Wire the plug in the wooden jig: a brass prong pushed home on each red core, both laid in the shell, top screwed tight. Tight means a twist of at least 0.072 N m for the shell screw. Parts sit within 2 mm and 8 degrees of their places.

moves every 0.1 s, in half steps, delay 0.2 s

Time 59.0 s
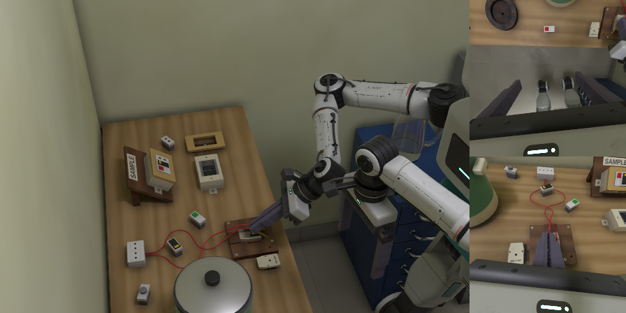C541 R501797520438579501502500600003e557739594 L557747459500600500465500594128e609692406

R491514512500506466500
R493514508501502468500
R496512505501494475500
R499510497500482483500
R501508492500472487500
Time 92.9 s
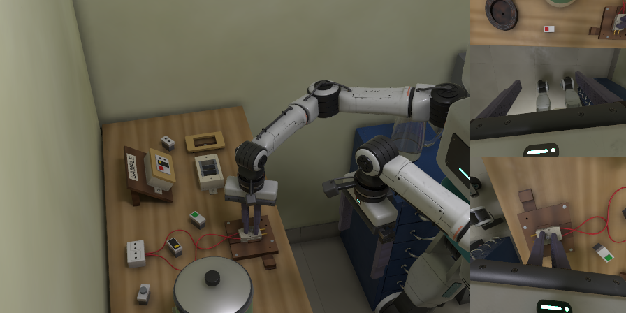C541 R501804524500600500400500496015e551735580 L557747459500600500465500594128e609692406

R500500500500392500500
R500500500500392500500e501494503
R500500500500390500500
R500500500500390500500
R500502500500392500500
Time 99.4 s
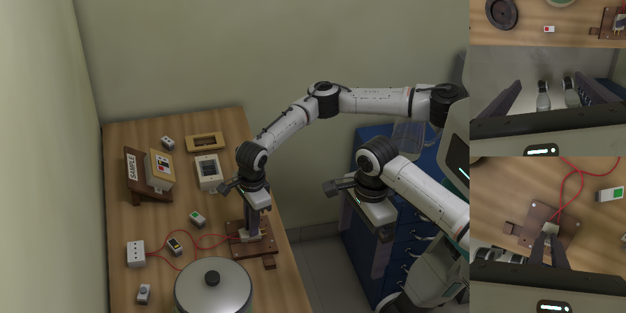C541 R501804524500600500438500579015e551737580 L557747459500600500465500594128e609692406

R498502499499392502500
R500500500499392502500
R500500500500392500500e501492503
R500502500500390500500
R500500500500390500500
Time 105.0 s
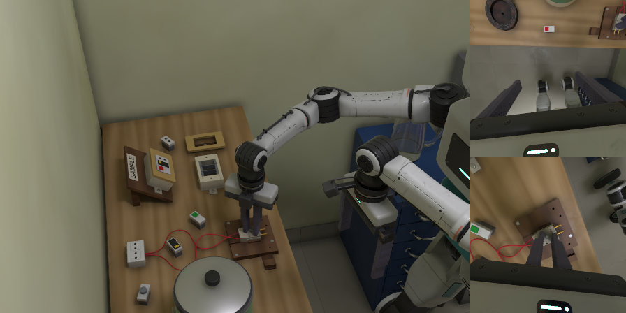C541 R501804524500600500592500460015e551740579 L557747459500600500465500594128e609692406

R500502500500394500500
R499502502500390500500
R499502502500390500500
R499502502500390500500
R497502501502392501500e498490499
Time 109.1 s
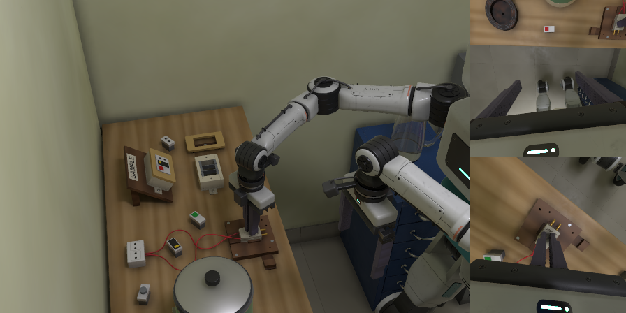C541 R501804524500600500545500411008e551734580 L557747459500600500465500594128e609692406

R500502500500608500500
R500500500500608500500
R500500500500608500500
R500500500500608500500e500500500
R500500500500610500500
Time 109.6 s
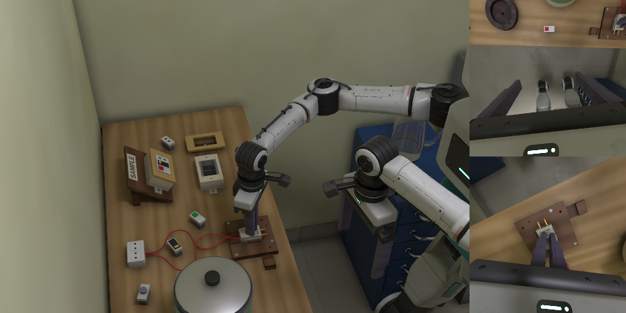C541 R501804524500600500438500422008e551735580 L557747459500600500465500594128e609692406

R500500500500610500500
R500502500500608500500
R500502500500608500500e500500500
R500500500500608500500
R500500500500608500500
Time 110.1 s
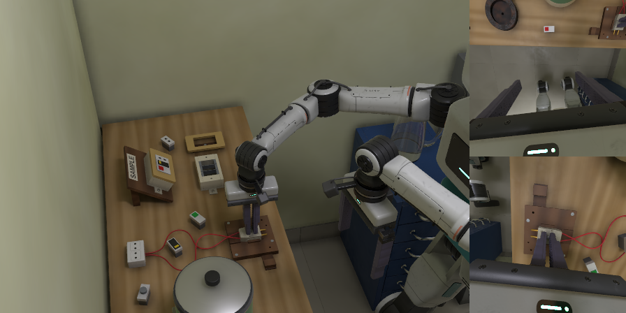C541 R501804524500600500400500504008e551735580 L557747459500600500465500594128e609692406

R500502500500608500500
R501502498500610500500e502502501
R500502500498610499500
R501502498498610499500
R503502499500610500500
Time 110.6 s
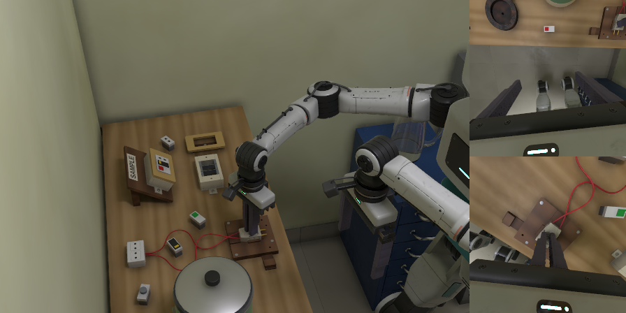C541 R501804524499600500453499588008e551736580 L557747459500600500465500594128e609692406

R501500498500608500500e499502497
R501502498498608499500
R500502500498610499500
R500502500500610500500
R500502500500610500500e500500500
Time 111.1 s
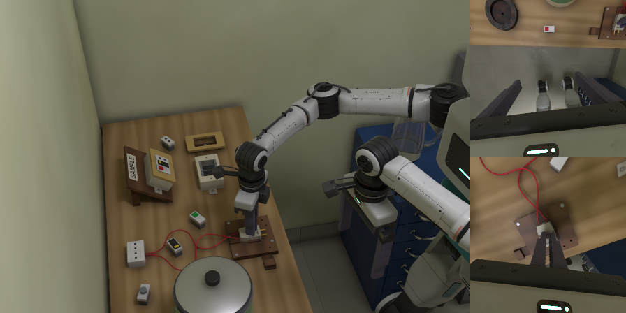C541 R501804524500600500552500585008e551738580 L557747459500600500465500594128e609692406

R500502500500610500500
R499502502500610500500
R499502502500608500500
R501502503500602500500
R502502501500564500500
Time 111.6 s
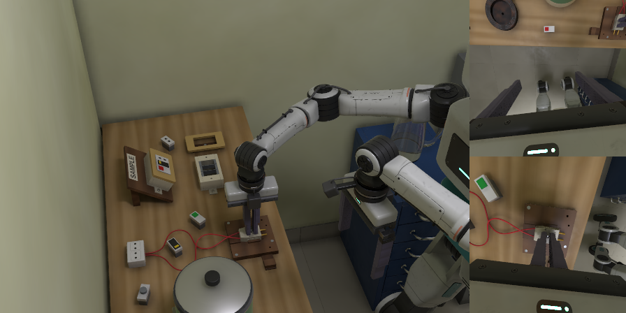C541 R501804523500600500600500498008e551740579 L557747459500600500465500594128e609692406

hold
hold
R502502501501500498500
hold
hold
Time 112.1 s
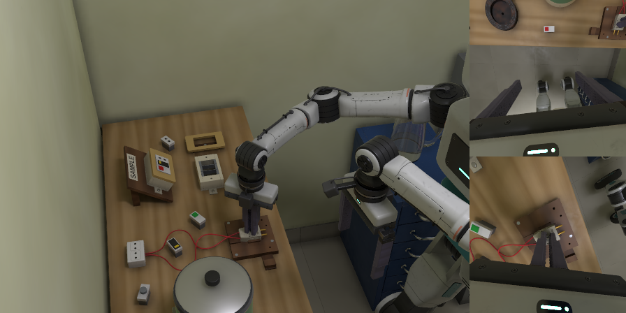C541 R501804524500600500592500460008e551740579 L557747459500600500465500594128e609692406

R502502501500500500512
hold
hold
hold
hold
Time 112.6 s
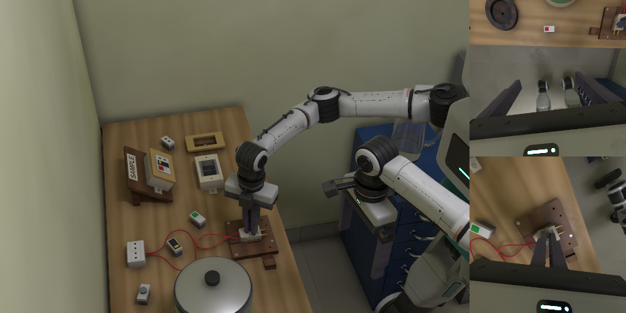C541 R501804524500600500592500460011e552741580 L557747459500600500465500594128e609692406

hold
R500500500
R500494500
R500482500500500500540e497486501
R498460499e496476500
R498444499
R500430500
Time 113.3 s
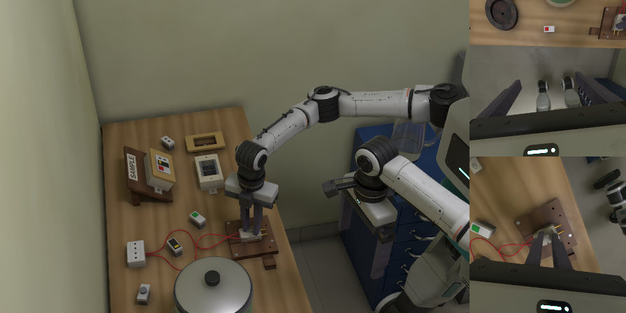C541 R501801524500600500592500460020e551738580 L557747459500600500465500594128e609692406

R500424500
R500436500
R500456500
R500478500
hold
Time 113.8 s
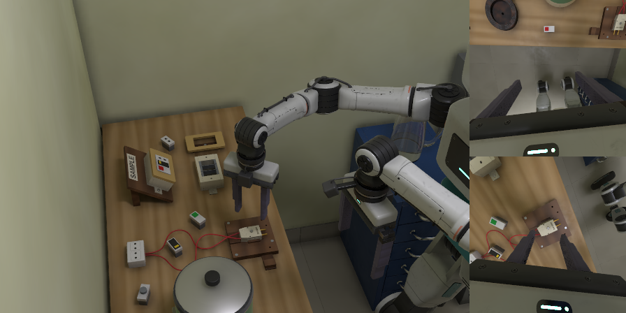C541 R501783524500600500592500460060e550731579 L557747459500600500465500594128e609692406

R500500500
hold
hold
R500500500
hold
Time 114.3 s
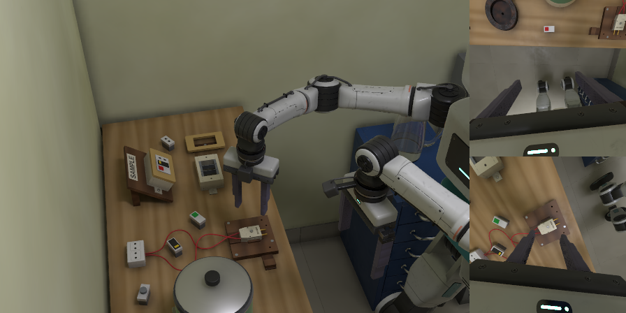C541 R501781524500600500592500460060e550731578 L557747459500600500465500594128e609692406

hold
hold
hold
hold
hold
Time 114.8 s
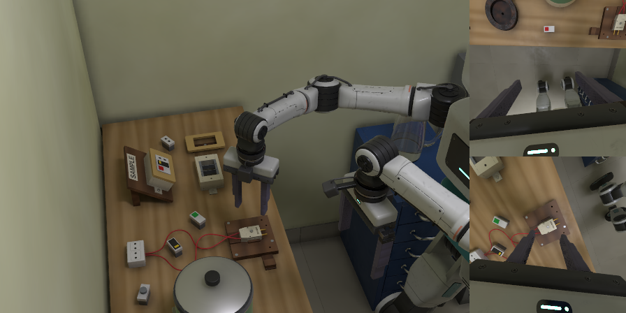C541 R501781524500600500592500460060e550731578 L557747459500600500465500594128e609692406

done
